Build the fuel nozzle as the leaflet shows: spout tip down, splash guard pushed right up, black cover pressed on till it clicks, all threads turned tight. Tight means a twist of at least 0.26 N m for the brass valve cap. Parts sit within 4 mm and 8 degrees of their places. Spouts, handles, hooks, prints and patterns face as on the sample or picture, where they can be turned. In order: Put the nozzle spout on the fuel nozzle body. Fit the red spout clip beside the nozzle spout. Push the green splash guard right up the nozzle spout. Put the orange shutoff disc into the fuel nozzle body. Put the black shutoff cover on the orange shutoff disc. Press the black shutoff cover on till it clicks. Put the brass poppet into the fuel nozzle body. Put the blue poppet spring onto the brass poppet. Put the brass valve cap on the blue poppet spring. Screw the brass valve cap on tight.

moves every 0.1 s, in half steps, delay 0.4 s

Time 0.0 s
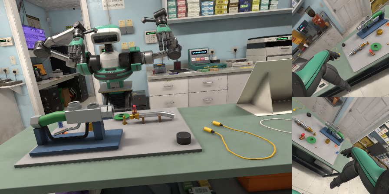C515 R402501503500600499503499400096t515488623i521606624m504606625r487607622l472604602e321478545 L521496492501600501498499600096t515512623i521394624m504394625r487393622l472396602e552502573

hold
B502501500
B506504500
B513509500
B520514500
L506504494 B526518500
B531522500
B535525500
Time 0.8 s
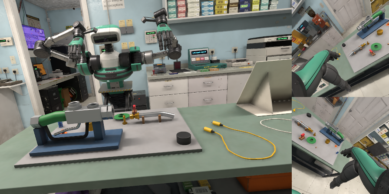C515 R403500501500600499503499400096t515488623i521606624m504606625r487607622l472604602e323478543 L522496490501600500498500600096t515512623i521394624m504394625r487393622l472396602e553502570

B538527500
B540528501
B542529501
B542530500
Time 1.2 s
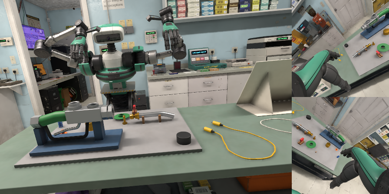C515 R413501489500600499503499400096t515488623i521606624m504606625r487607622l472604602e331478531 L531496478501600500498500600096t515512623i521394624m504394625r487393622l472396602e562502559

B541529500
B539527500
B536525501
B531522500
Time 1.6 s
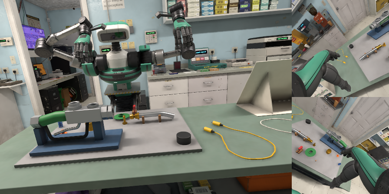C515 R425501472500600499503499400096t515488623i521606624m504606625r487607622l472604602e344478514 L544496461501600501498499600096t515512623i521394624m504394625r487393622l472396602e574502542

R497498503 B526518500
B520514500
B513510500
B506505500
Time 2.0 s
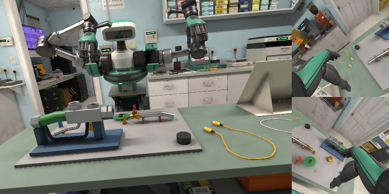C515 R436501457500600500503500400096t515488623i521606624m504606625r487607622l472604602e355478500 L555496447501600501498499600096t515512623i521394624m504394625r487393622l472396602e585502528

hold
hold
hold
hold
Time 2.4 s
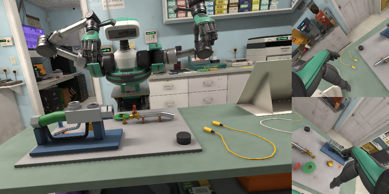C515 R441501451500600500503500400096t515488623i521606624m504606625r487607622l472604602e359478494 L559497440500600501498499600096t515512623i521394624m504394625r487393622l472396602e590502522

hold
hold
hold
hold
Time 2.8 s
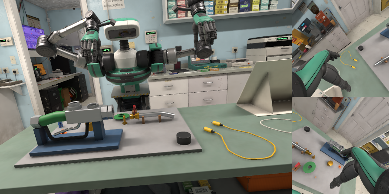C515 R440501452500600499503499400096t515488623i521606624m504606625r487607622l472604602e359478494 L559496441501600500498500600096t515512623i521394624m504394625r487393622l472396602e589502522

hold
Li499500500m500510500r500504501
Li497500500m500534493r500524499l501512505
Li495500500m501554471r501558481l504543504
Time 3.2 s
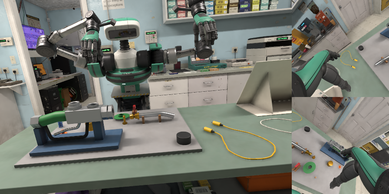C515 R440501452500600499503499400096t515488623i521606624m504606625r487607622l472604602e359478494 L559496441501600501498499600096t515512623i521394624m504394625r487393622l472396602e590502522

Li495500500m502548457r502558455l507562480
Lm502525463r502536451l505548456
Lr501510469l502520458
Lm500502493r501501490l501502479
Lm500500495r501500498l500499493
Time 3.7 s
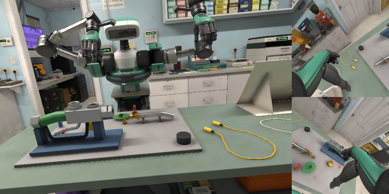C515 R440501452500600499503499400096t515488623i521606624m504606625r487607622l472604602e359478494 L559496441501600501498499600078t515512623i517395624m505442606r488440612l474427609e590502522

Lm500500496r500500498l500499497
R499500499t500502501i500498501m500497500r500497500l500498501 L497502500t500497501i500508502r500499496l500499497
R493508484500500497500t500508501i500492501m500492500r500492500l500494503 L487514498t500492502i500514502
R486518469t500511501i500489501m500488500r500488500l500492504 L472528497t500489501i500516501
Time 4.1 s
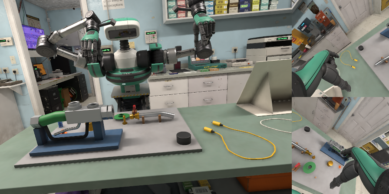C515 R440501452500600499503499400096t515488623i521606624m504606625r487607622l472604602e359478494 L559496441501600501498499600072t515512623i515395624m506457578r490461570l479462563e590502522

R475532446501500493500t500513500i500488500m500488500r500488500 L451550493t500488500i500512500
R469542429500500492500t500512500i500489500m500488500r500488500l501495502 L434566490t500490500i500511500
R463550416500500489500t500512500i500489500m500488500r500489500l501493503 L425576489t500489500i500505500
R461552412500500489500t500512500i500494500m500496500r500493500l500490503 L421578488499498501500t500488500i500504500
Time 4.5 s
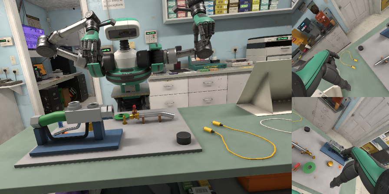C515 R440502450501600499503499400091t515494624i521599626m504601625r488601622l472600604e358480494 L557498441501600501498499600061t515507625i515406626m506457574r490460567l478461559e590502522

R460550411499500487500t500502500i500499500m500499500r500499500l500493502e483534506 L421580488t500497500i500504500r500500499
R461552412499502487500t500503500i500498500m500498500r500499500l500495500 L419582489t501486499i502519498m500500498r500500497l501500499
R461550412499502487500t501516498i500490499m500493499 L422580489t500498500i500502500m500500499r500500499l501500500
R460552411500500489500t500499500i500498500m500498500r500498500 L421580488500500503500t500501500i500498500m500500501r500500501e488510465
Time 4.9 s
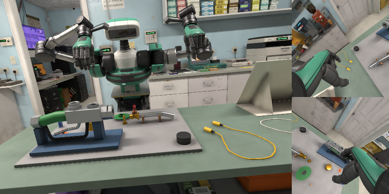C515 R434510435507600500503500400060t515509624i521585626m504585625r488585622l473592608e354489494 L544511439501600501498499600040t515492625i515418626m506457574r490460567l478461559e590505521

R461552409500500489500t500495500 L421582488t499503500i499492500m500500501l500500501
R463552411497500489500 L419580489
R465550416497502489500 L421582491
R467544423499502490500 L422580489
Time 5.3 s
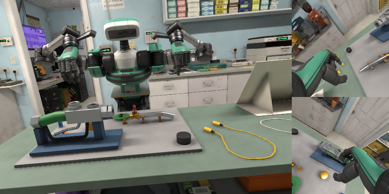C515 R426521417515599501503500400044t516520624i521578625m504581625r488584622l473585609e352495493 L528528437500600500497500600027t516484624i516427625m506457573r490460565l479461559e587508514

R475532440500500492500 L425576489499498501500
R483520460 L431570492
R493508482497500497500 L446554494
L465536495
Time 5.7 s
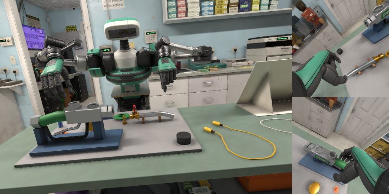C515 R419531399523597501502501400055t515512624i521582626m504583625r488583622l473585609e355500489 L512545435499600500497500600032t515486624i515421625m506457574r490460566l479461560e582512503

L483516500
hold
hold
hold
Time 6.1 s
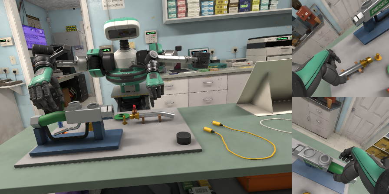C515 R416535392526597501503500400055t515512624i521582626m504583625r488583622l473585609e356502488 L499558433499600500496500600032t515486624i515421625m506457574r490460566l479461560e575518495

hold
hold
R507512499t500505500i500495500m500495500r500495500l500494500 L499514501499502499500t500494500i500505500
R511526497 L499528501499506499500e504504504
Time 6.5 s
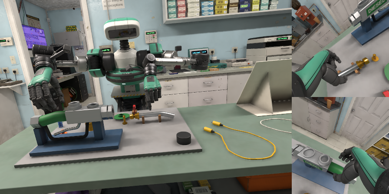C515 R416535392526597500503500400055t515512624i521582626m504583625r488583622l473585609e356502488 L498559433498600500496500600032t515486624i515421625m506457574r490460566l479461560e575518494

R514536497t500505500i500495500m500495500r500495500l500494500e506504492 L500538503t500495500
R513536499t500504500i500495500m500495500r500495500l500494500 L501536501t500496500i500504500
R511530500t500504500i500495500m500495500r500495500l500494500 L499534501500502500500t500496500
R508526500i500494500m500495500r500495500l500494500 L499526501t500496500i500504500
R504516501t500504500i500494500m500495500r500495500l500495500 L499516501t500496500i500504500
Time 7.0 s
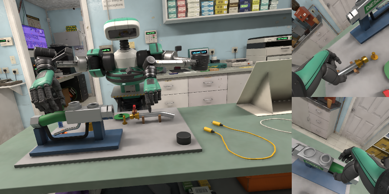C515 R417540392526597501503500400046t515516624i521577626m504578625r488578622l472579609e356503487 L498564433499600499499501600024t515480624i515426625m506457574r490460566l479461560e575519495

R501506501501500499500t500504500i500494500m500495500r500495500l500495500 Lt500496500
Rt500504500i500499500m500499500r500498500l500495500 Lt500495500i500503500
Rt500506499i500496499m500498499 Lt500495500i500504500
Rt501520495i500489497m500495498r500497499 Lt500495500
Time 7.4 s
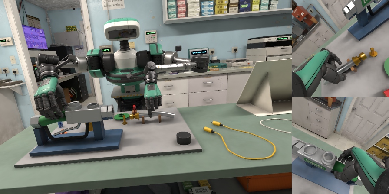C515 R419545391526597500503500400036t515520624i521570626m504572625r488572622l472571609e357504486 L497569434499600500500500600017t515476625i515430625m506457574r490460566l479461560e575522495

Rt503532489i499482494m500491497r500495499 Lt500496500i500504500
Rt503535488i499480494m500490497r500494498 Lt500501499i500504500
Rt503535487i499479493m500489496l500499500 Li500504500
Rm501488496l500498500 Lt500492498i500505499
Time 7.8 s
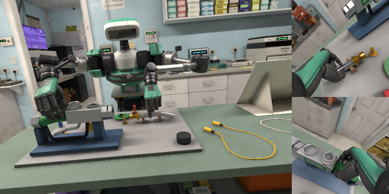C515 R419545392526597501503500400032t515522624i521569625m504570625r488570622l472566609e357504486 L497569434499600500500500600010t515471625i516434625m506457574r490460566l479461560e575522495

R500502500m501489497 Lt502477493i502517494m500500497r500500497l500500498
Lt504465486i505528487
L500496500t504464484i506532484m500500497r500500497l501500497
L500480500m500500497r500500497
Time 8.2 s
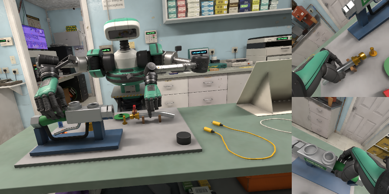C515 R419545392526596501503500400030t515524624i521568625m504569625r487570621l472565609e357504486 L497569434499600500500500600009t515471624i515437625m506457574r490460566l479461560e575522495

L500460494m500500497r500500497l501499497
L497444475m500500497r500500497
L495438449t505466484i505533483m500500497r500500497l500500498e479474473
L492446421500498500500t506466484m500500497r500500497l500500498e466476460
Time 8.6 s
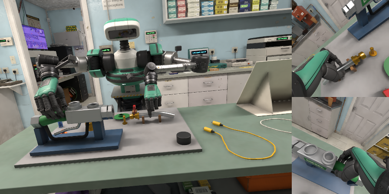C515 R419545392526596501503500400029t515524624i521567625m504569625r487569621l472565609e357504486 L497568434499600500499500600005t515467624i516437625m506456570r490460563l479461557e576521495

L491456402e455480454
L490466392m500500497r500499498l500499498e448488450
L490464390499498499500e444484451
L490468395
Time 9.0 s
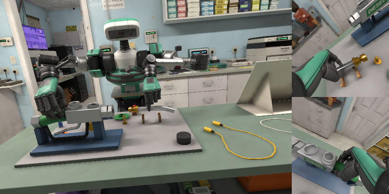C515 R419544392526596501503500400029t515524624i521567625m504569625r487569621l472564609e357504486 L497557424499600499499501600005t514467624i517437625m506456566r491460559l479460554e572517490

L487468407t507466484m500499499r499499499l500499499
L479480436
L473490467
L480498489r500498499
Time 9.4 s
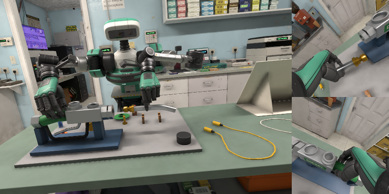C515 R419544392526596501503500400028t516525624i521567625m504569625r487569621l472564609e357504486 L495550403500600500498500600005t514467624i517437625m506456564r491459557l479459552e560514480

hold
hold
hold
R500508500 L499502501494498500500
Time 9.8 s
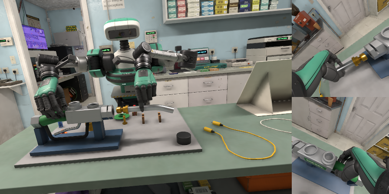C515 R419544392526596501503500400028t516525624i521567625m504569625r487569621l472564609e357504486 L490547394500600500498500600006t515467624i517437625m506455563r490458556l478458551e552513476

R500512500 L494502503486494500500
R500514500 L493504504480494500500
R500516500 L493504504479494501500
R500518500 L491504503484494501500
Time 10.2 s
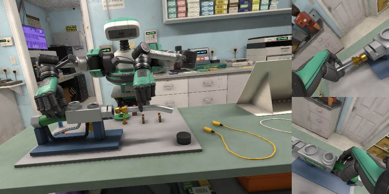C515 R419544392526596501503500400028t516525624i521567625m504569625r487569621l472564609e357504486 L490548394500600498497502600006t515467624i517437625m506455563r490457556l478458551e553513476

L486502500
L483502500497498500500t507465483
L482502498500496500500
Rt502533487m500489496 L479502498500490500500
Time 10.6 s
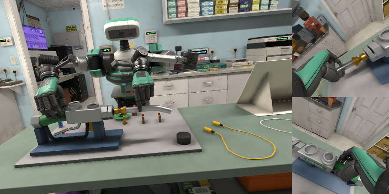C515 R419544391527596500503499400028t516525624i521567625m504569625r487569621l472564609e357504486 L489548394500599485493515599006t515467624i517437625m506455563r490457556l478458551e555515477

R503518500 L475500497500486500500e470490484
L473500498500484500500
R506518500 L476498498500486500500t509466484
L483500500
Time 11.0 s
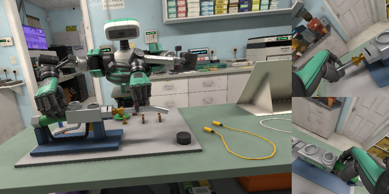C515 R419544391527596500503499400028t516525624i521567625m504569625r487569621l472564609e357504486 L486548394500599484489516598006t514467624i516437625m506455563r490457556l478458551e552515476

hold
hold
Lt511466483
L494500497
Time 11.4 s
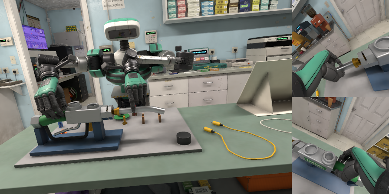C515 R419544391526596500503499400028t515525624i521567625m504569625r487569621l472564609e357504486 L482548394502599483480517597006t513467624i517437625m506455563r490457556l478458551e548514473

R506518503 L489500497
R507518501 L482500498
L476500498
R507518501 L476500498
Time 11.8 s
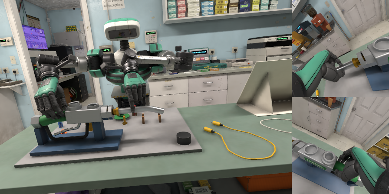C515 R420544391526596500503499400028t516525624i521567625m504569625r487569621l472564609e357504486 L482548395502599483480517597006t513467624i517437625m506455563r490457556l478458551e547514473

L470500501501500501500t512466484
L470500501
hold
hold
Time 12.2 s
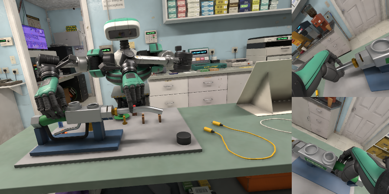C515 R420544391526597500502499400028t515525624i520567625m504569625r487569621l472564609e357504486 L480548394502599483480517596005t512466624i517437625m506455563r490457556l478458551e545514472

R510518501 Lt514467484i506533483
hold
R510518501t504529490i500484495m500491497r501497500 Lt513471488i505529487
R507514501t502513497i500493498m500496499r500499500 L489500500t506487496i502513496
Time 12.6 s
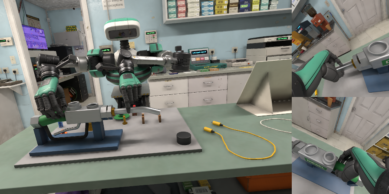C515 R420544391526597500502499400027t514525624i520566625m504569625r487569621l472564609e357504486 L478548394502599484479516596005t512466623i516437625m506455563r490457556l478458551e543514472

R504508501t501500500i500501500m501500500r499500500 L494500500t500501500i501500500
R501504501t500499500i500501500m500501500r500501500l500501500 L500500500i501499500
R500500500t500499500i500502500m500502500r500502500l500503500 L504500499t500502500i501499500
Rt500499500i500502500m500502500r500503500l500504500 Lt500502500i500499500
R499498501t500496500i500504500m500504500r500504500l500506500 L503498500t500504500i500496500m500500501
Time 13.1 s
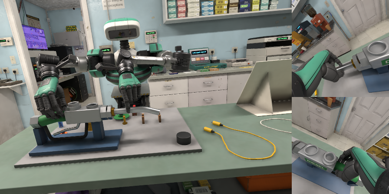C515 R419544391526597500502500400029t513524624i520567625m503569625r487569621l472564609e357504486 L478548394502599484479516596006t511467624i515436625m506455563r490457556l478458551e543514472

R496486501t501490500i500510500m500509500r500510500l500513500 L501482501t502511500i500491500m500501505r500501502l500501501
R492470500t502488500i500512500m500511500r500512500l500515500 L501462501t503512501i500491500m500500506r500502506l501502505
R489450500t501492500i501510500r501508500l501511500 L500450503499498499500i499495500m500500506r500502504l500502504
R484438501497502500500 L499452501t502503500m500500506r500501506l501502504
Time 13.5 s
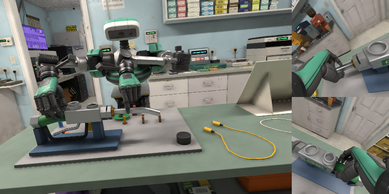C515 R419544391526597501503500400034t513522624i520570625m504572625r487572621l472568609e357504486 L478548394502599484480516597010t511470624i516434626m506455563r490457556l478458551e544514472

R484442501l500503500e499478504 L499468501m500501505r500501505l501502503e496480499
R487458501t500500501e500480503
R493478499 Ll500500502
R499492499 Lr500500501
